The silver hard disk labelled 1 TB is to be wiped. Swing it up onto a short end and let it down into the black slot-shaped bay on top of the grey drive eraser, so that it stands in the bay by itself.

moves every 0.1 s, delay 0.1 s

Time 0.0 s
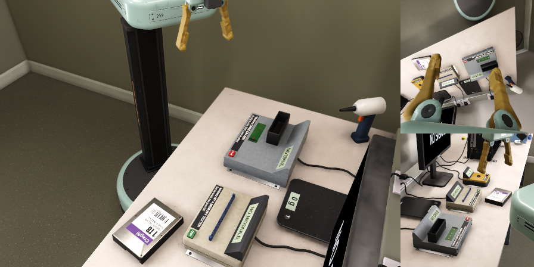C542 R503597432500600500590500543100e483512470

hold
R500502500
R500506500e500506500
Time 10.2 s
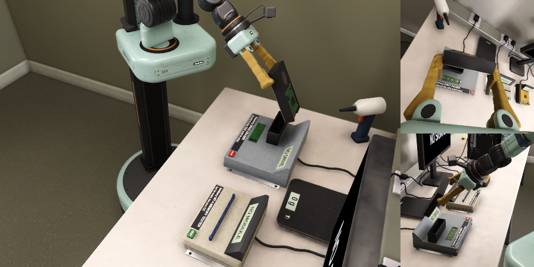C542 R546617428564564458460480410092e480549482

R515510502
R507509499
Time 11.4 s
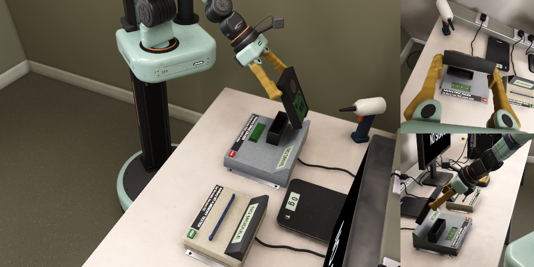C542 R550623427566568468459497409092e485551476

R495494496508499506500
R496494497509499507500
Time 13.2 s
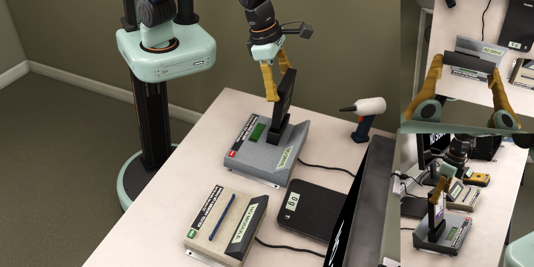C542 R548623426536593494455512412092e494559467

R499504501500500499500
R499504500
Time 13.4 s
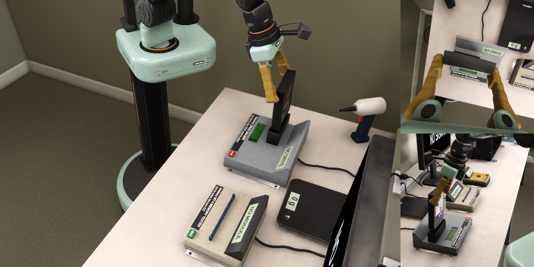C542 R548624426537593493455511412092e493558467

R499504500
R498503498
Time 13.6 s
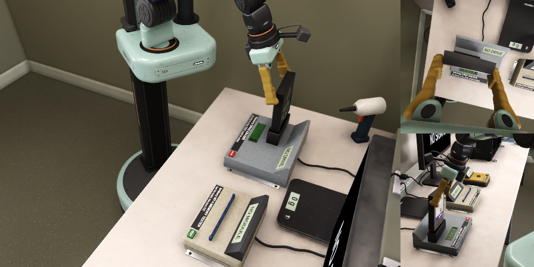C542 R548625426537593494455512412092e493558467

R498502497499500500500
R498500497
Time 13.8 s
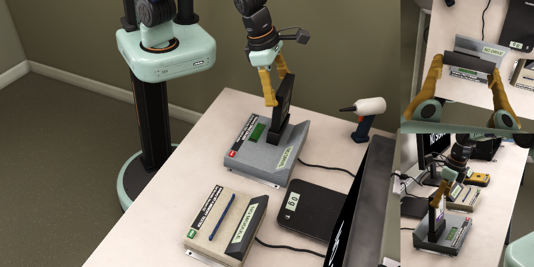C542 R548626425537593493455512412092e493559467

hold
hold
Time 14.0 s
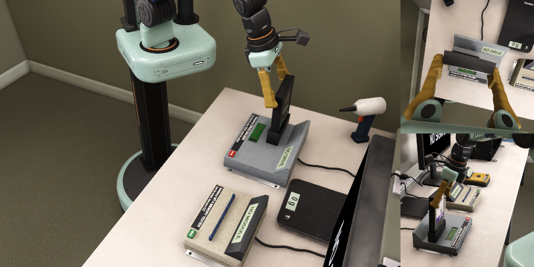C542 R548626425537593493455512412092e493559466

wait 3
R499498500
hold
hold
R500499502497500501500
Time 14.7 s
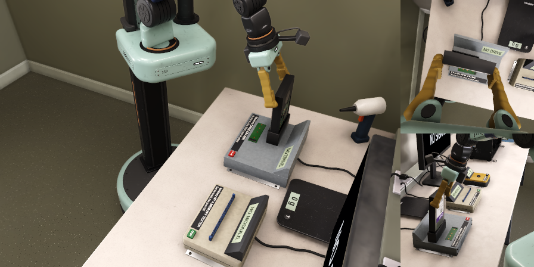C542 R548626425537593493455511412092e493559466

R501500505494500503500
R502501507493500504500
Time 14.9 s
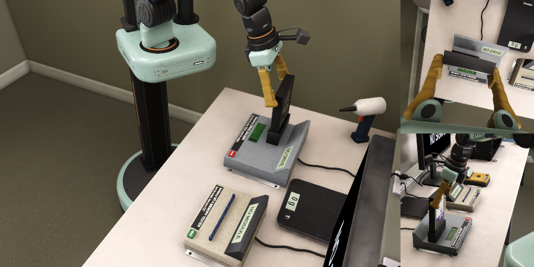C542 R548626426536593490455508411092e493558467

R503501507493500503500
R502504505
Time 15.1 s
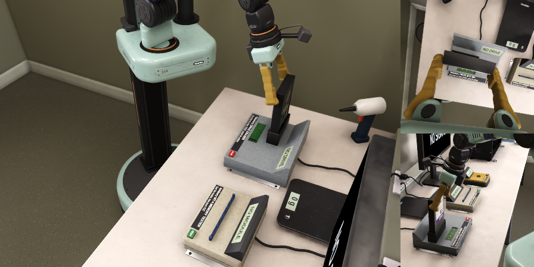C542 R549627427533593485454502411092e494557469

R501507503
R500508501
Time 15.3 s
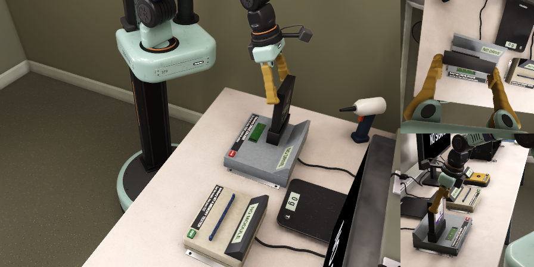C542 R549628428532593483454499411092e494557471

R500508500
R500509500
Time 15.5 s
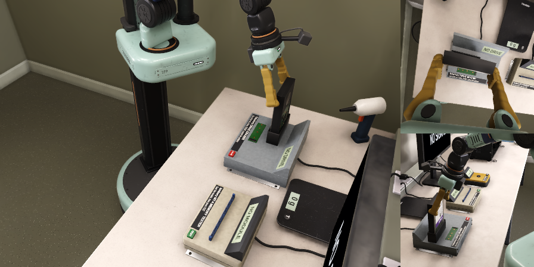C542 R549630428532593483454500411092e495557470

R501509500501500501500
R501509500
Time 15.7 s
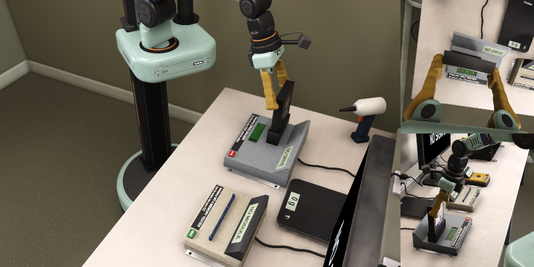C542 R549632428532593483454500411092e495558470

R501509500
R500508500500500501500
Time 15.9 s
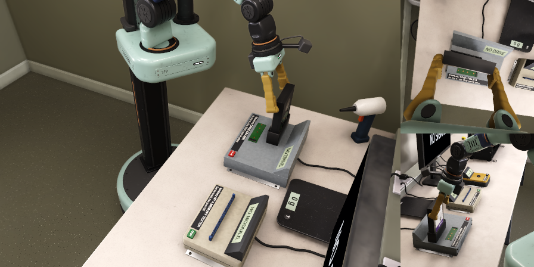C542 R550634428531594484454500411092e496559469

R500509500
R501511500
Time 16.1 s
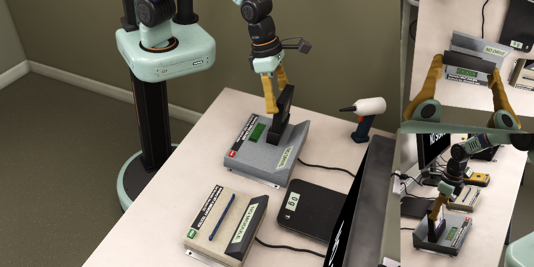C542 R550635428531593483454499411092e497559469

R501513500
hold
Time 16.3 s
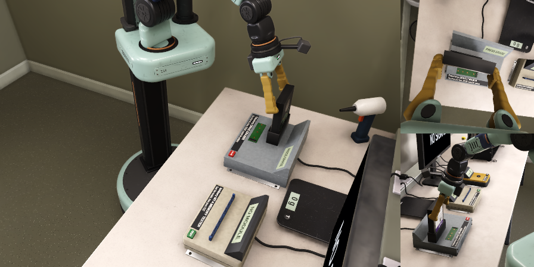C542 R550635428532593483454499411092e497559469

hold
R500505500501500501500
R499500500500500500510
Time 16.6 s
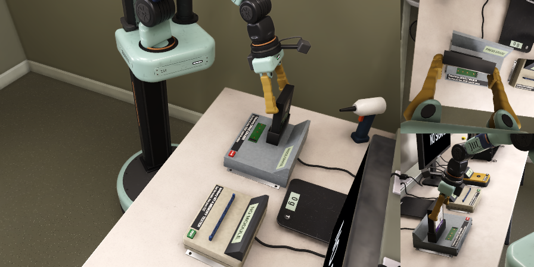C542 R550635428532593483454499411092e497559469

R500498500
hold
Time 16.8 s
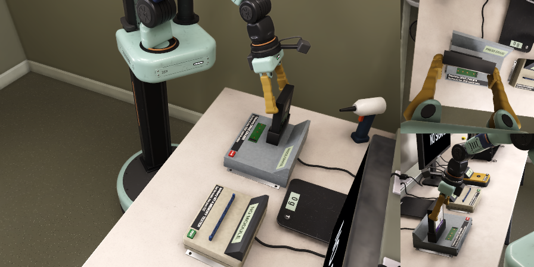C542 R550635428532593483454499411092e496559469

hold
R499499500
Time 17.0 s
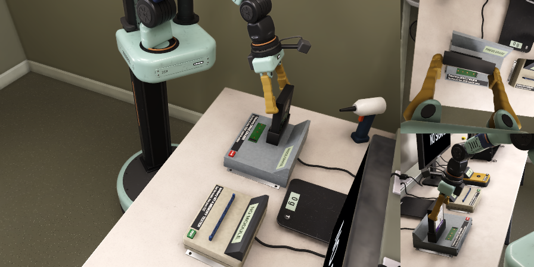C542 R550634428532593483454499411100e496559469

hold
R499499500
R498495501
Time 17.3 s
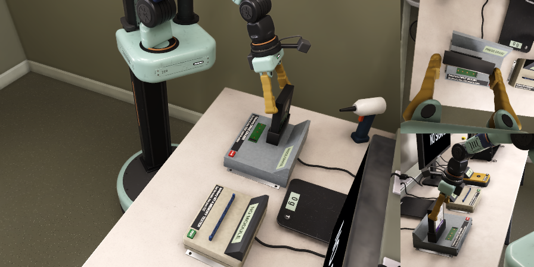C542 R549634428532593483454499411100e496559469

R497489502
R495482503
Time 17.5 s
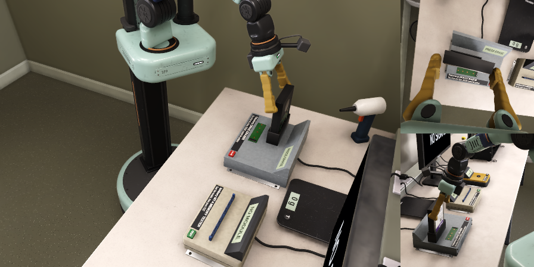C542 R549633428532593483454499411100e496558470

R493475503
R492472503
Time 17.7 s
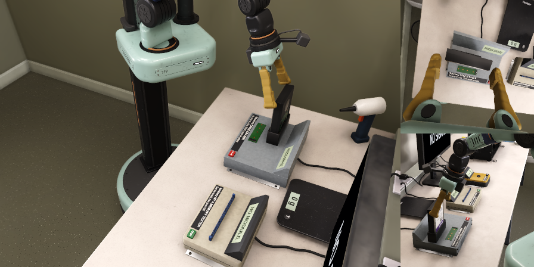C542 R548630429532593483454499411100e494557471

R493472504
R494476503
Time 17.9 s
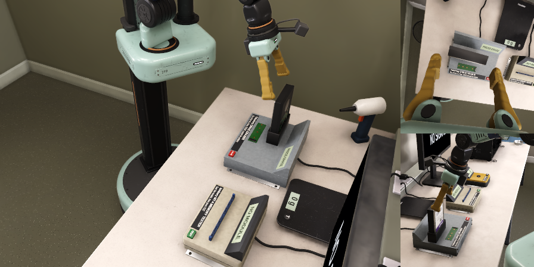C542 R546623429532593482454499411100e492555473

R496482502
R498491501
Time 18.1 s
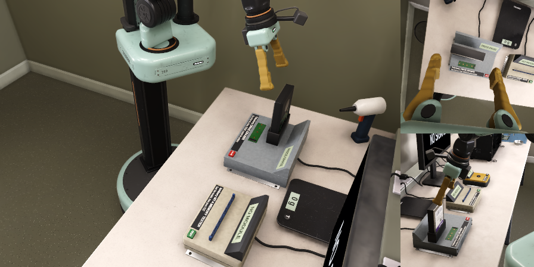C542 R545618430532593482454499411100e490553475

hold
hold
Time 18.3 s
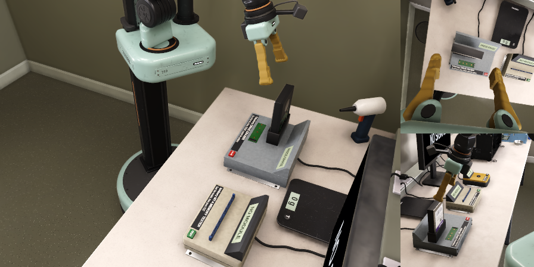C542 R545616430532593482454499411100e489553475

R500500500
hold
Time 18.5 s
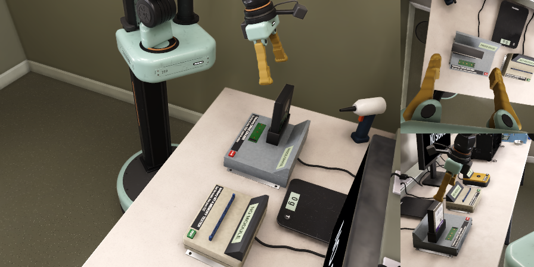C542 R545616430532593483454499411100e489553475

hold
hold
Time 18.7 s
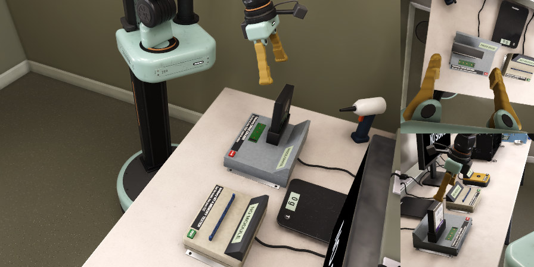C542 R545616430532593483454499411100e489553475

hold
hold
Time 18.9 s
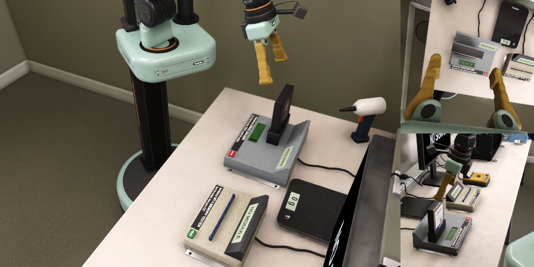C542 R545616430532593483454499411100e489553475

hold
hold
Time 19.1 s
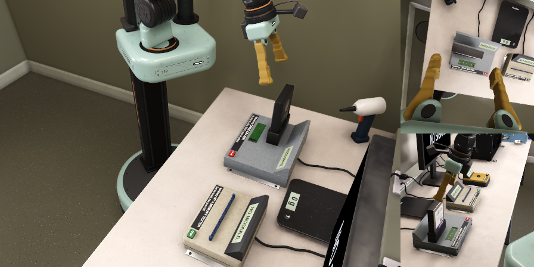C542 R545616430532593483454499411100e489553475

done
